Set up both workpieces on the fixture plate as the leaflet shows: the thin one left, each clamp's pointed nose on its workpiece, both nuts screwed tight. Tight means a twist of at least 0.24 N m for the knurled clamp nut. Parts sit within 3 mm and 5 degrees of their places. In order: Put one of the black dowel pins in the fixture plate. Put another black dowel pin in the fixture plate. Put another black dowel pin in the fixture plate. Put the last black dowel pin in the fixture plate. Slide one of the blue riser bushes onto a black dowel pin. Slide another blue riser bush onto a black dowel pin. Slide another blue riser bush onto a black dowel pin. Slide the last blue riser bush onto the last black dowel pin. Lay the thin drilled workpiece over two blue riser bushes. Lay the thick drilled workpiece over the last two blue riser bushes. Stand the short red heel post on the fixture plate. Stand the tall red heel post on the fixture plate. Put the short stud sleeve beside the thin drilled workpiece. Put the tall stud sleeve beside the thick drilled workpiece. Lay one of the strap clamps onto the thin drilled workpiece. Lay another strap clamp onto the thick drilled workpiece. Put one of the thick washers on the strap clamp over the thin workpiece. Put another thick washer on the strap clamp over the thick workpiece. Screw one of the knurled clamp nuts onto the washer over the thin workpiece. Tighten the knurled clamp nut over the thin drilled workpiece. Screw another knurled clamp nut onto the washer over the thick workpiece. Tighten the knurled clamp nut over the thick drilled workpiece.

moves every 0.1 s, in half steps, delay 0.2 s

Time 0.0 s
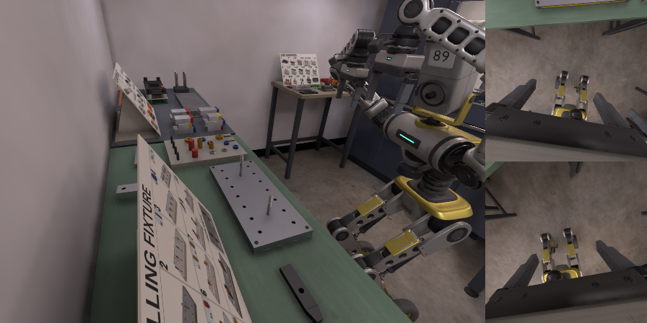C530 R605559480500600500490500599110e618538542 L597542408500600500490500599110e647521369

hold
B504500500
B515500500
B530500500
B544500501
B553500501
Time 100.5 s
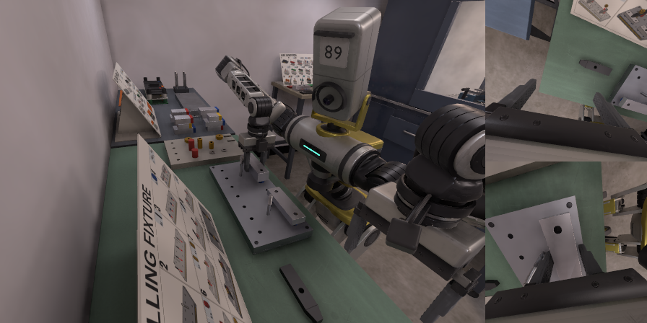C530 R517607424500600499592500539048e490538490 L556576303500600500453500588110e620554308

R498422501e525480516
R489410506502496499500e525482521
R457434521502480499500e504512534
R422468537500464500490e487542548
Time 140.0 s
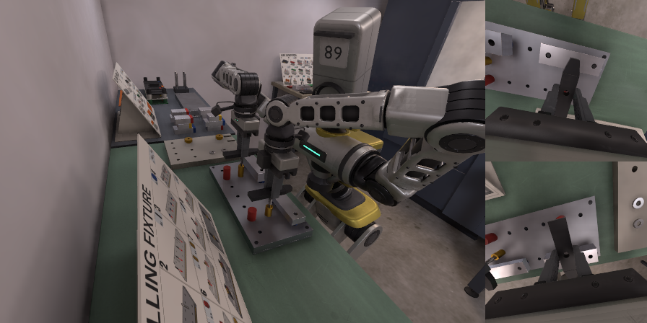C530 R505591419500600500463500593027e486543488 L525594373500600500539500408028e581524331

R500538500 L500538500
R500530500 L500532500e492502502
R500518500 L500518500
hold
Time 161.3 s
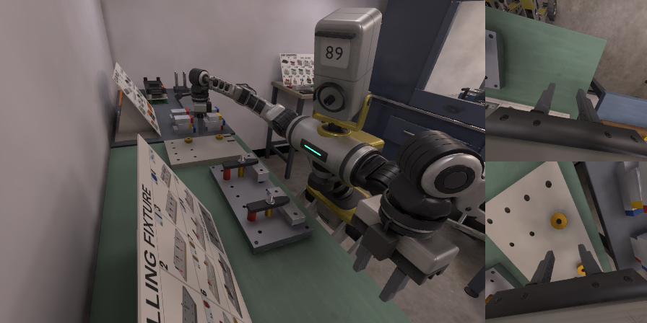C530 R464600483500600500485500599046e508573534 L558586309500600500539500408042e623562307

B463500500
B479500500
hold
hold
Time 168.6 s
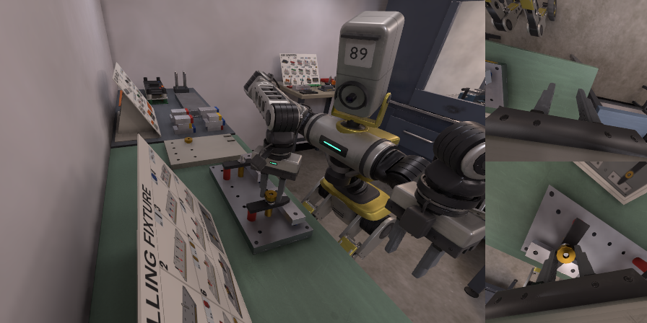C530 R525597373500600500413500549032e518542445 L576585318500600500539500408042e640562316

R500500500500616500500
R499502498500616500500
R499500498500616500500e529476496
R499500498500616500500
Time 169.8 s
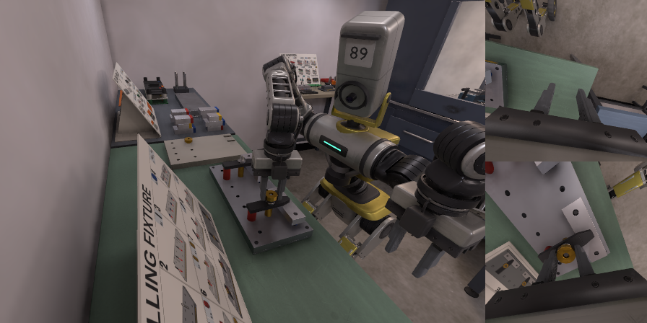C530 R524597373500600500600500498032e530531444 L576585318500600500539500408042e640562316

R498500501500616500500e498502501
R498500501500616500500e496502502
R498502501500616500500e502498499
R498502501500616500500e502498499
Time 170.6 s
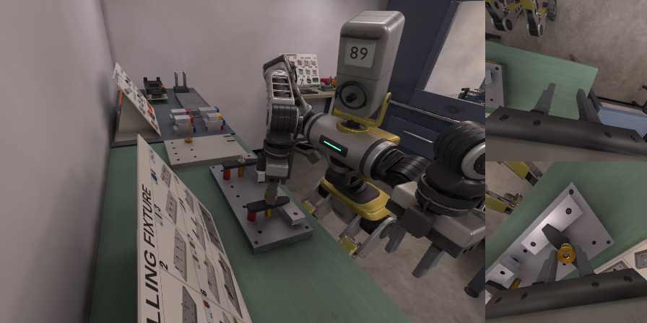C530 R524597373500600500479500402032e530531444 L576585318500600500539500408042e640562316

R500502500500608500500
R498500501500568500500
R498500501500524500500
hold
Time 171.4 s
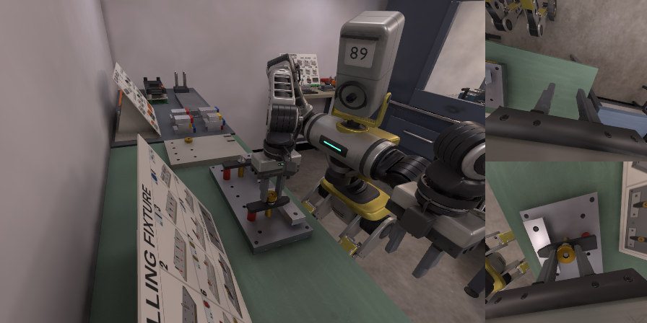C530 R524597373500600500408500461032e532529443 L576585318500600500539500408042e640562316

R498500501500514500500
hold
hold
R498502501500500500514
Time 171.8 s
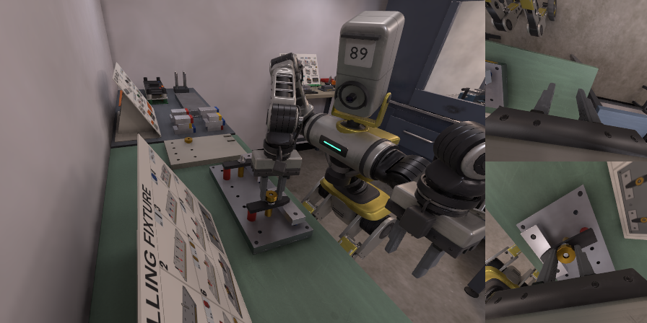C530 R524597373500600500401500486032e535528443 L576585318500600500539500408042e640562316

R500502500500500500510
hold
R502500499
R500498500500472500500
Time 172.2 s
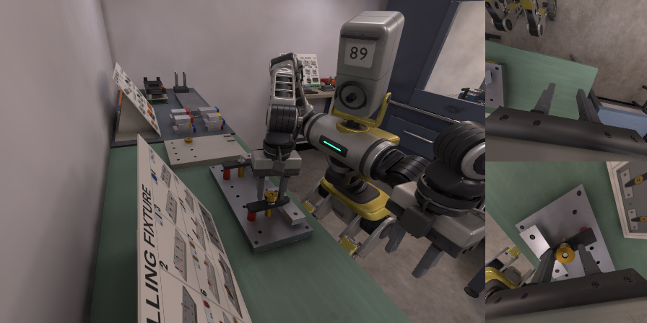C530 R524598373500600500401500487042e535528443 L576585318500600500539500408042e640562316

R500498500500426500500
R499498498500394500500
R499500498500384500500
R500500500500384500500
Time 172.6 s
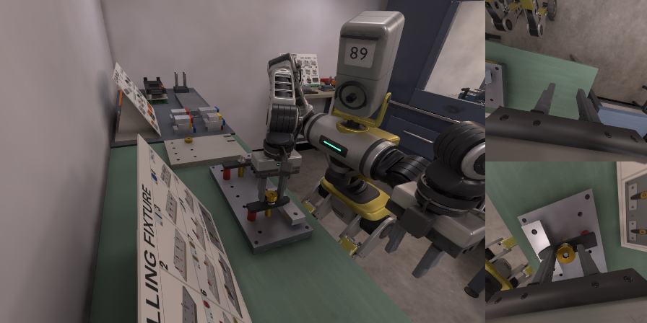C530 R524597373500600500408500462042e532529444 L576585318500600500539500408042e640562316

R498500501500384500500
R498500501500384500500
R500500500500384500500
R502500499500384500500e480518501
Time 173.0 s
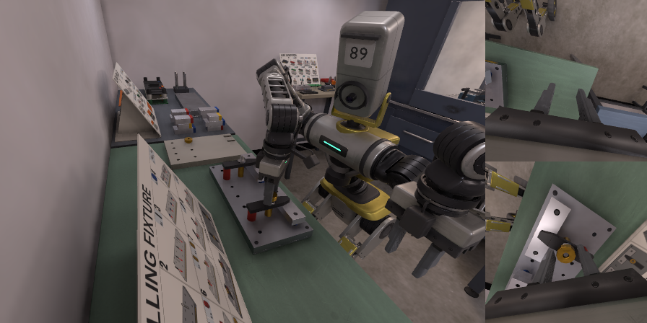C530 R524597373500600500471500404042e525534445 L576585318500600500539500408042e640562316

R500500500500384500500
R500500500500384500500
R500500500500384500500
R500500500500384500500
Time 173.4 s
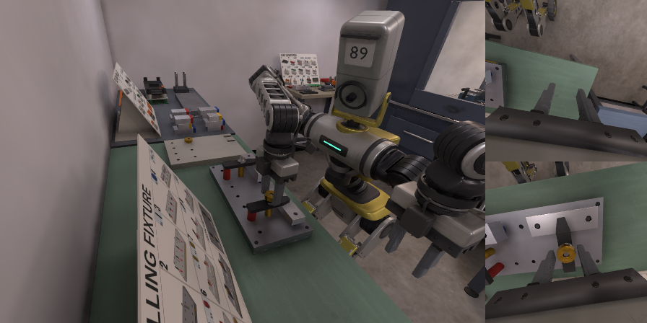C530 R524597373500600500556500417042e520539445 L576585318500600500539500408042e640562316

R500502500500384500500
R500502500500384500500e488518499
R500500500500382500500
R500500500499382498500
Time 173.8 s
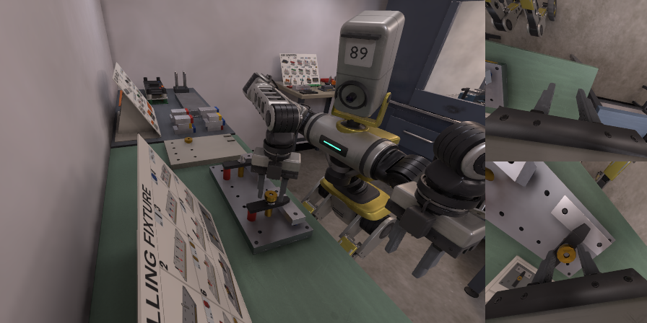C530 R524597373500600500600500490042e516544444 L576585318500600500539500408042e640562316

R500500500499384498500
R500500500500384500500
R500500500501384502500
R500500500500384500500e495512496
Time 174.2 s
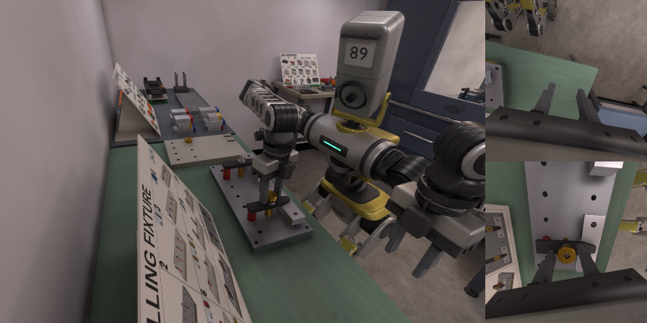C530 R524597373500600500570500571042e513549444 L576585318500600500539500408042e640562316

R500500500500384500500
R500500500500384500500
R500500500500384500500
R500500500500384500500
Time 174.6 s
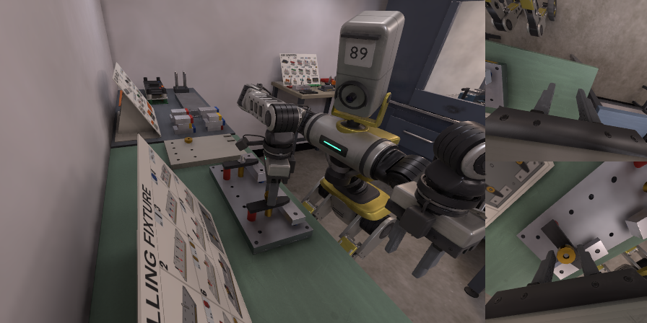C530 R524597373500600500489500599042e512552443 L576585318500600500539500408042e640562316

R500502500500384500500
R500500500500410500500
R500500500500456500500
hold
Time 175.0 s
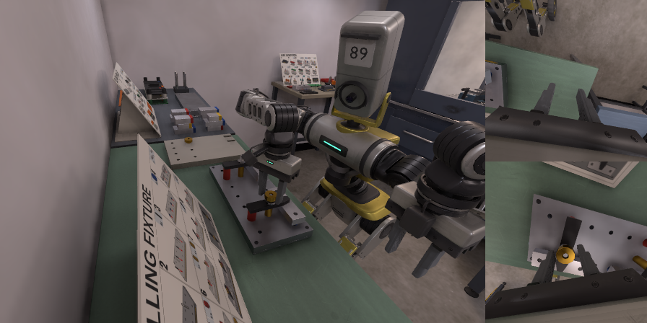C530 R524597373500600500416500555042e510557442 L576585318500600500539500408042e640562316

hold
R500500500501500502475
hold
hold
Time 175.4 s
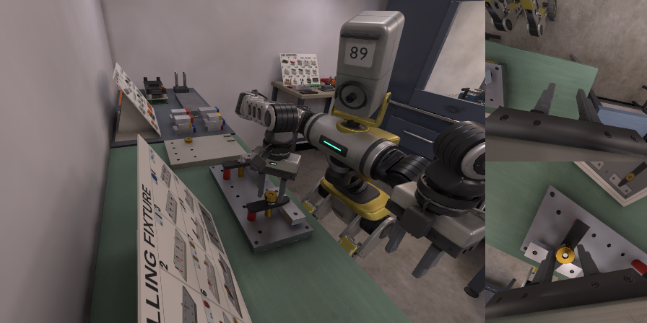C530 R524597373500600500407500538042e510557442 L576585318500600500539500408042e640562316

R498500501
R498500501500510500500
R498500501500548500500
R498500501500588500500e505484504
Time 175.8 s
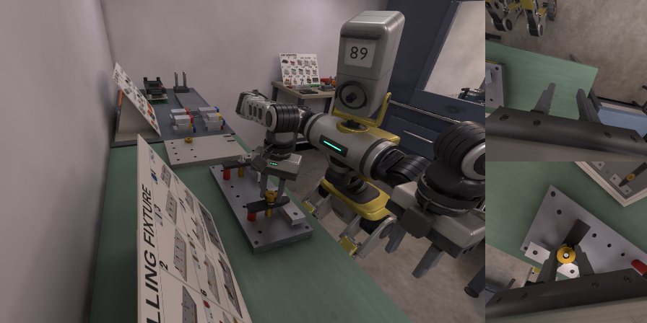C530 R524597373500600500407500537032e510557442 L576585318500600500539500408042e640562316

R498500501500606500500
R498500501500610500500
R498500501500610500500
R498500501500610500500
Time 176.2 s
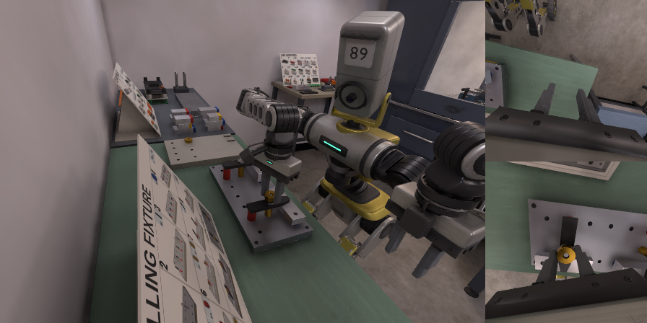C530 R524597373500600500440500580032e511555443 L576585318500600500539500408042e640562316

R500500500500610500500
R500500500500610500500e509478504
R500500500500610500500
R500500500500608500500
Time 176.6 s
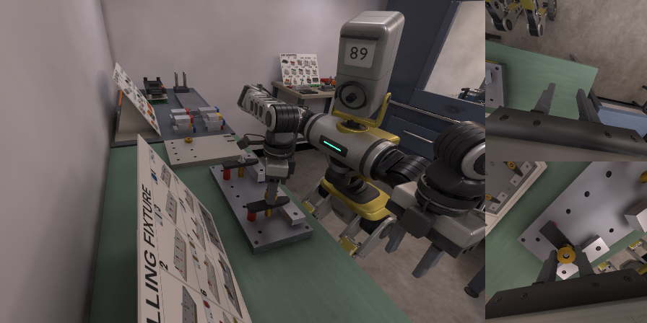C530 R524597373500600500520500598032e512552443 L576585318500600500539500408042e640562316

R499500498500608500500
R499500498500610500500
R499500498500610500500
R499500498500610500500e514476504
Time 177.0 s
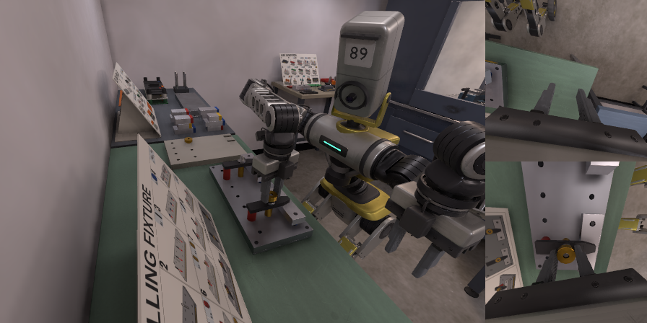C530 R524597373500600500585500552032e514548444 L576585318500600500539500408042e640562316

R497500499500610500500
R497500499500610500500
R497500499500610500500
R497500499500610500500
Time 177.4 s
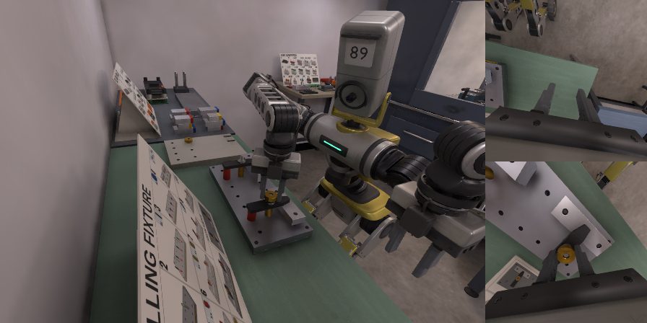C530 R525597373500600500596500471032e516543445 L576585318500600500539500408042e640562316

R497500499501610502500
R497500499501608502500e524476499
R497500499500608500500
R497500499500610500500
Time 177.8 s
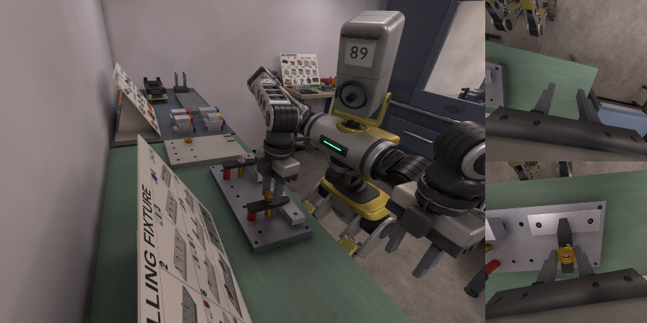C530 R525598373500600500543500410032e520539445 L576585318500600500539500408042e640562316

R497500499501610502500
R497500499501610502500e531476495
R497500499500610500500
R498500501500602500500
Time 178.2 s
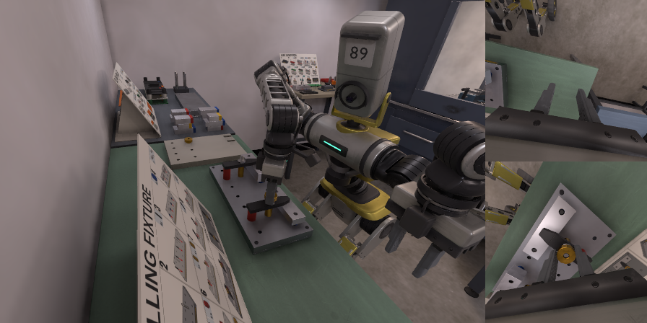C530 R525598373500600500463500407032e525534445 L576585318500600500539500408042e640562316

R498500501501564502500
hold
hold
hold
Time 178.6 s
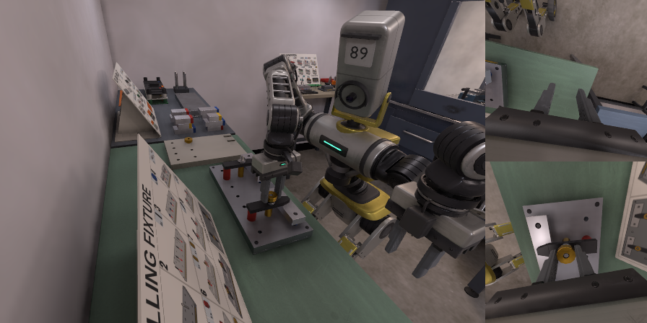C530 R525598373500600500412500452032e530530444 L576585318500600500539500408042e640562316

R498500501500534500500
R498500501500564500500
R498500501500546500500
R498500501500516500500
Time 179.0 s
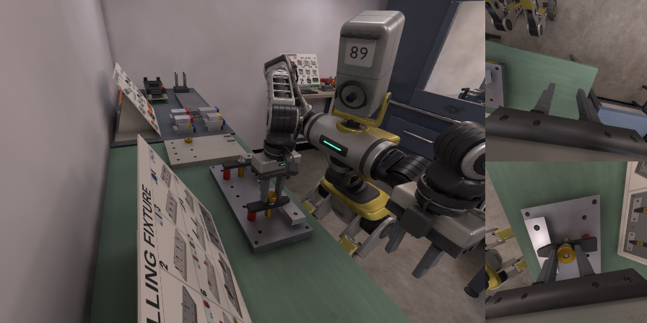C530 R525598373500600500407500462032e531530444 L576585318500600500539500408042e640562316

hold
hold
R498500501502500499514
R498500501502500499510
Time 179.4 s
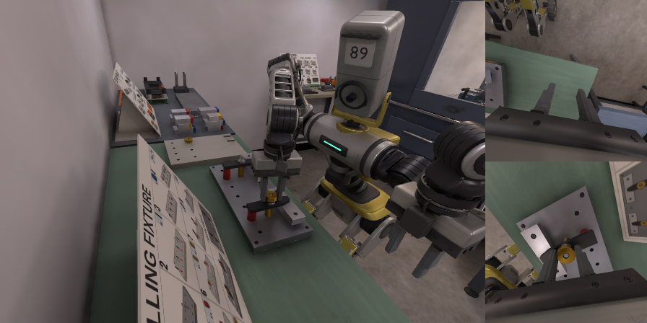C530 R525598373500600500402500483032e533529443 L576585318500600500539500408042e640562316

R500500500500500500500
hold
R500500500500474500500
R500500500500426500500
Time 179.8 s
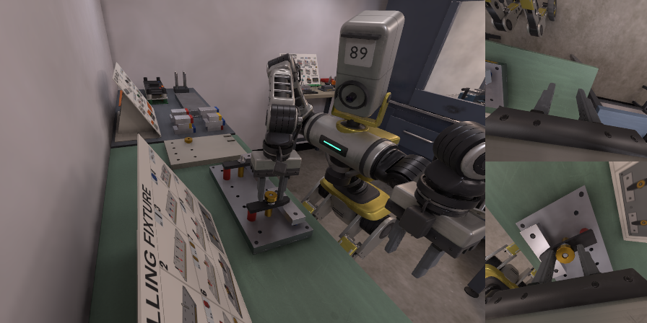C530 R524598373500600500401500483042e533529443 L576585318500600500539500408042e640562316

R500500500500394500500
R500500500500384500500
R500500500500384500500e475518504
R500502500500384500500
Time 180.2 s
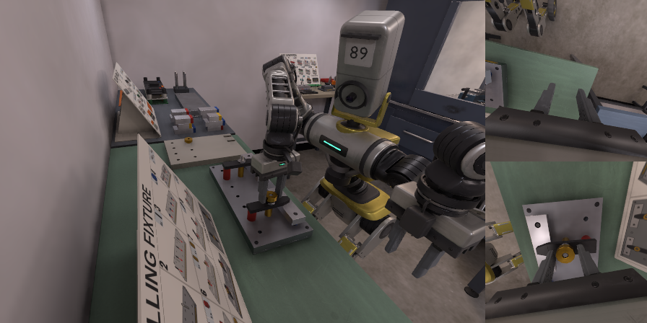C530 R524598373500600500420500440042e529531444 L576585318500600500539500408042e640562316

R500502500500384500500
R500500500500384500500
R500500500500384500500
R500500500500384500500
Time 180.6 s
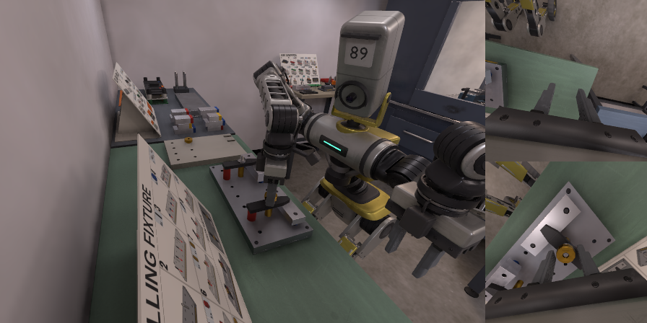C530 R524598373500600500496500400042e523536445 L576585318500600500539500408042e640562316

R500500500500384500500
R500500500500384500500e487518500
R500500500500382500500
R500500500500382500500
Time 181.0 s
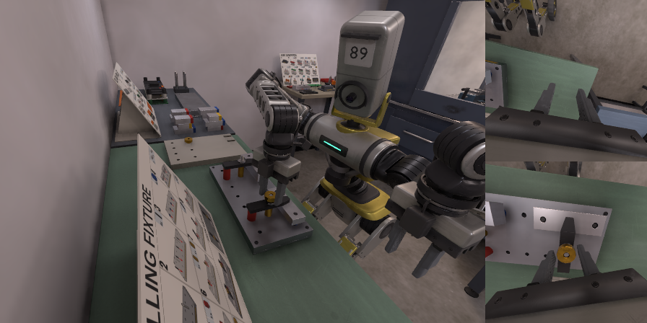C530 R524598373500600500575500434042e518541445 L576585318500600500539500408042e640562316

R500500500500384500500
R502500499500384500500
R502500499500384500500
R500502500500384500500
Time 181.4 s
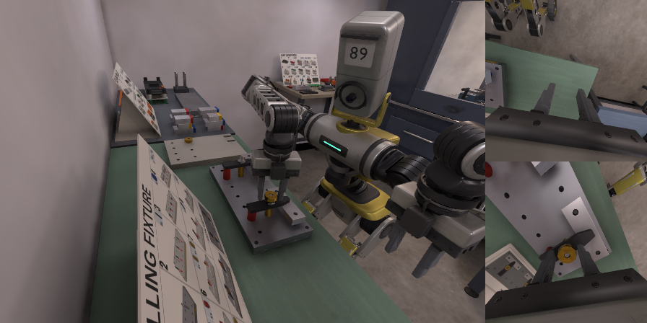C530 R524598373500600500599500517042e515546444 L576585318500600500539500408042e640562316

R500500500500384500500e492514498
R500500500500384500500
R500500500500384500500
R498500501502384499500
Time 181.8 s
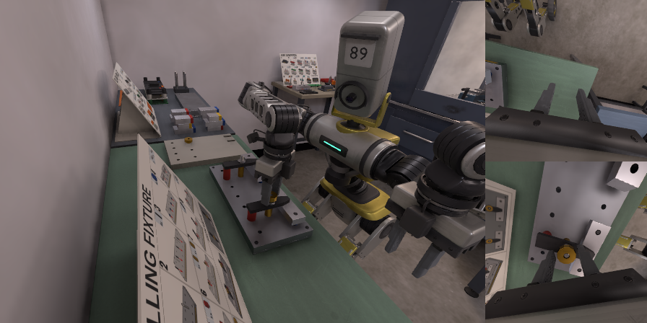C530 R524598373500600500550500587042e512550444 L576585318500600500539500408042e640562316

R500500500500382500500
R500502500500382500500
R500500500500384500500
R500500500500384500500
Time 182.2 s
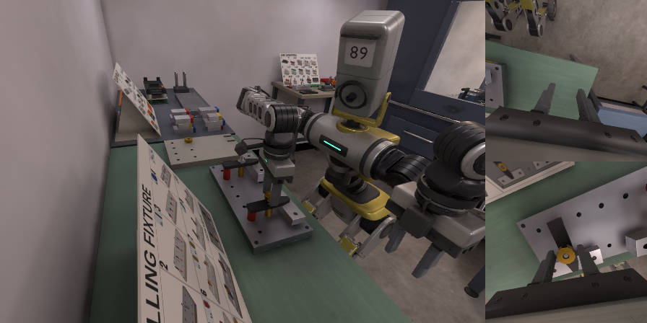C530 R524598373500600500464500593042e511555443 L576585318500600500539500408042e640562316

R500500500500410500500
R500500500500456500500
hold
hold
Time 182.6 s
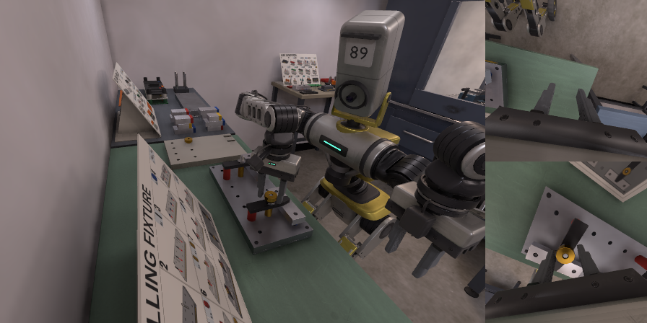C530 R524598373500600500408500539042e510558442 L576585318500600500539500408042e640562316

R500500500501502502475
hold
R500500500
hold
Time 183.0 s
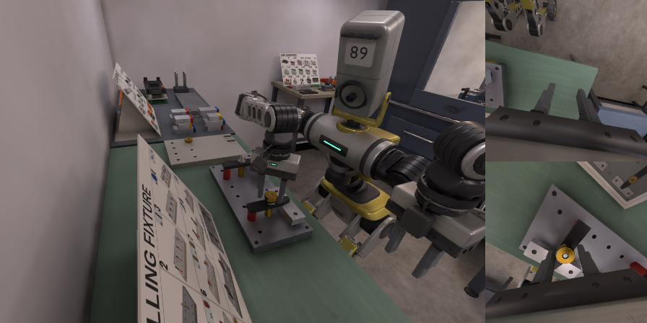C530 R524598373500600500406500534034e510558442 L576585318500600500539500408042e640562316

R498500501500508500500e502492504
R498500501500546500500
R498500501500588500500
R498500501500608500500
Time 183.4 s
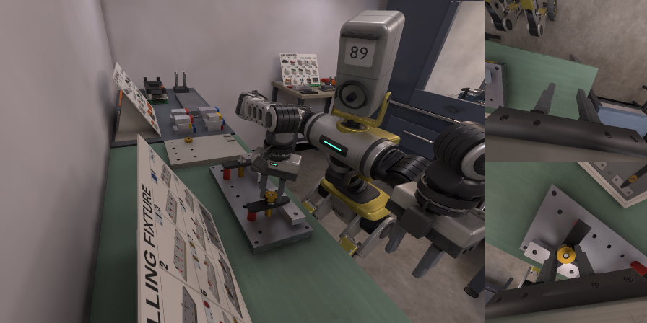C530 R524598373500600500407500536032e510557442 L576585318500600500539500408042e640562316

R498500501500610500500
R498500501500610500500
R498500501500610500500
R500500500500612500500e507478505
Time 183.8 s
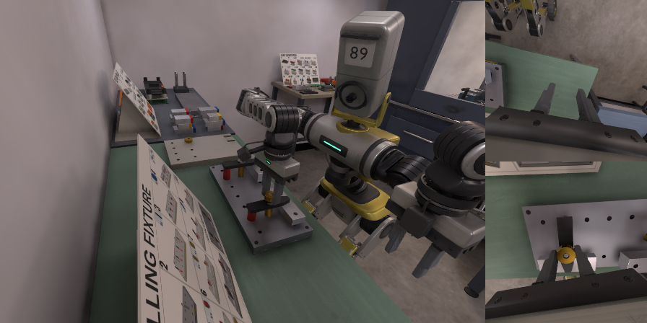C530 R524598373500600500455500589032e511555443 L576585318500600500539500408042e640562316

R500500500500612500500
R500500500500610500500
R500500500500610500500
R499500498500610500500
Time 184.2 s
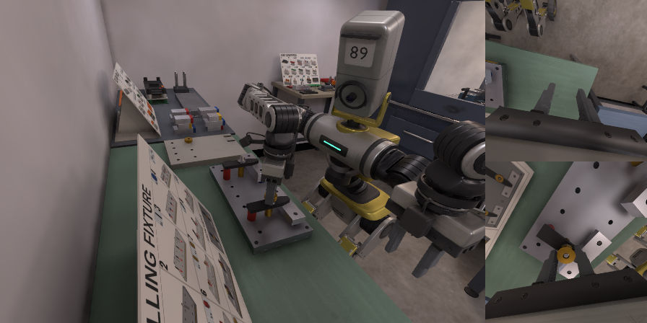C530 R524598373500600500537500593032e512551443 L576585318500600500539500408042e640562316

R499500498500610500500
R499500498500610500500e514476504
R499500498500610500500
R497500499500610500500
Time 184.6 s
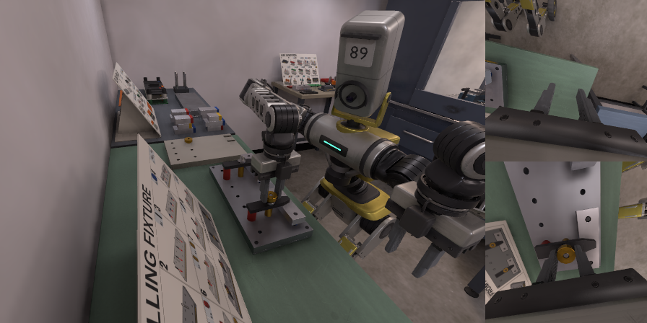C530 R524598373500600500594500535032e514548444 L576585318500600500539500408042e640562316

R497500499500610500500
R497500499500610500500
R497500499500610500500
R497500499500612500500
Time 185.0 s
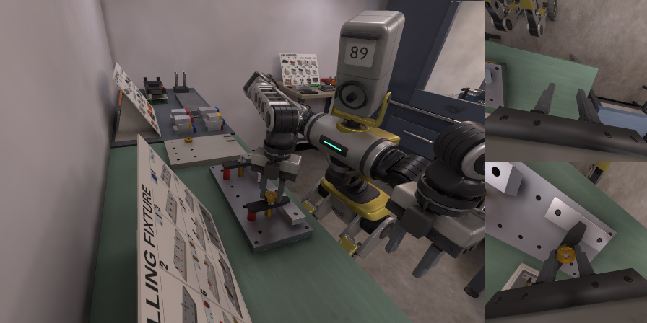C530 R525598373500600500589500454032e517543445 L576585318500600500539500408042e640562316

R497500499500612500500e524474499
R497500499500610500500
R497500499500610500500
R497500499500610500500
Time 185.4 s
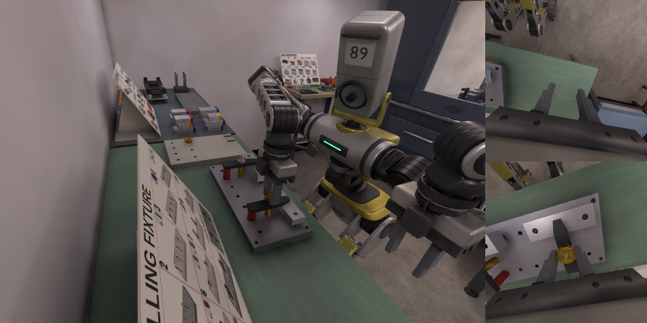C530 R525598373500600500525500403032e521538445 L576585318500600500539500408042e640562316

R497500499501610502500
R497500499501610502500
R498500501500602500500
R498500501500564500500
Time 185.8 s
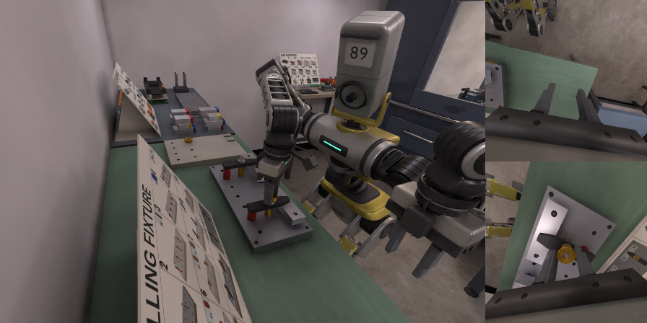C530 R525598373500600500445500417032e526533444 L576585318500600500539500408042e640562316

hold
R498500501502504499500
hold
hold
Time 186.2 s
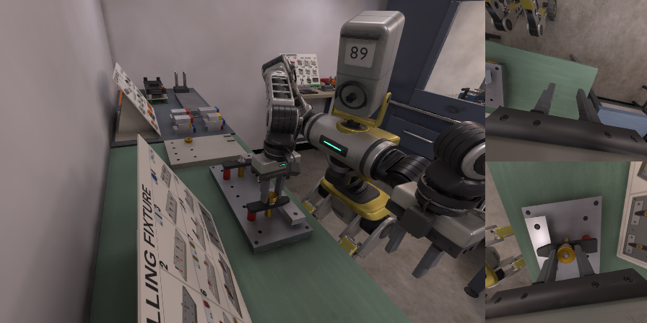C530 R525598373500600499412500453032e529531444 L576585318500600500539500408042e640562316

R498500501500532500500
R498500501500560500500
R498500501502544499500e520492494
hold
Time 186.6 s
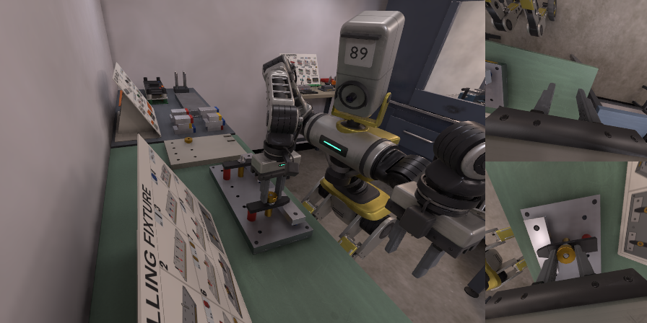C530 R525598373500600499407500462032e530530444 L576585318500600500539500408042e640562316

hold
hold
R498500501500500500514
R498500501500500500510
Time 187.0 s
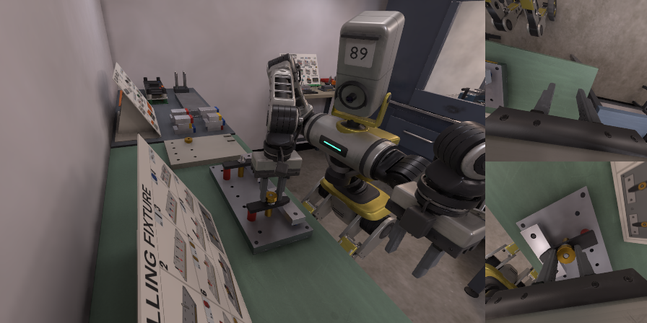C530 R525598373500600500402500481032e533529443 L576585318500600500539500408042e640562316

hold
hold
R500500500502472499500
R500500500502426499500
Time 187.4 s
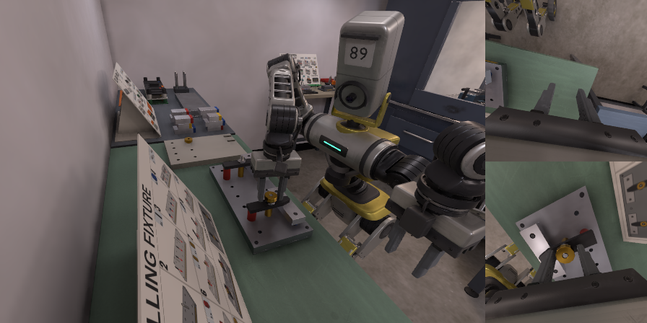C530 R524598373500600499402500481042e533529443 L576585318500600500539500408042e640562316

R500502500500394500500
R500500500498384501500
R500500500500384500500
R500500500500384500500
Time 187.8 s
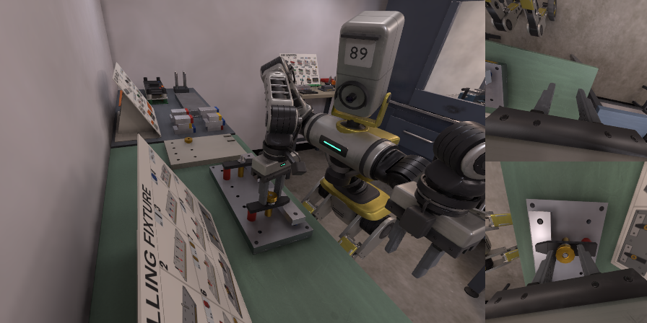C530 R524598373500600500429500430042e529532444 L576585318500600500539500408042e640562316

R500500500500384500500
R500500500500384500500
R500500500500384500500
R502502499500384500500e484518499
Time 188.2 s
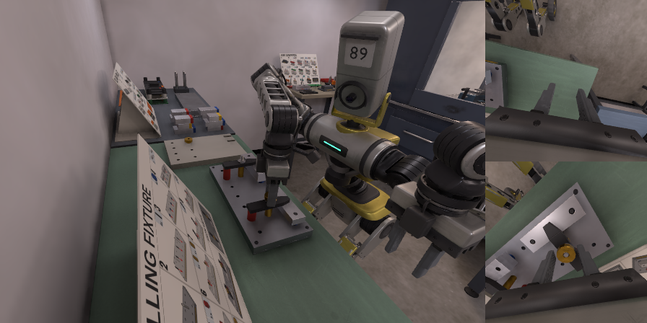C530 R524598373500600500509500400042e522537445 L576585318500600500539500408042e640562316

R502502499500384500500
R500500500500384500500
R498500501500384500500
R500500500500384500500
